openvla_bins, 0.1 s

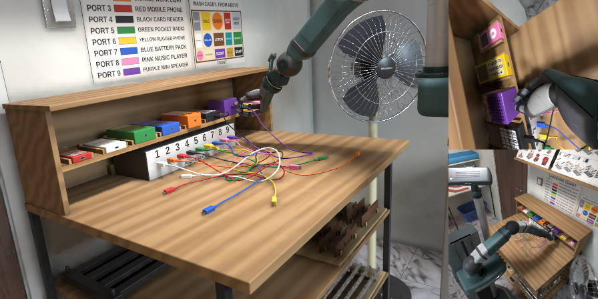R 47 -143 1325, -92 18 36, 37 73 58, 0, tips 15 37 124, 24 51 125, 6 55 125. Base. Camera 1117, -8 -96 -25

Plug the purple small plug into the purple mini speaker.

127 128 129 128 128 128 0 128 128 128 128 128 128 128 128 128 128 128 128
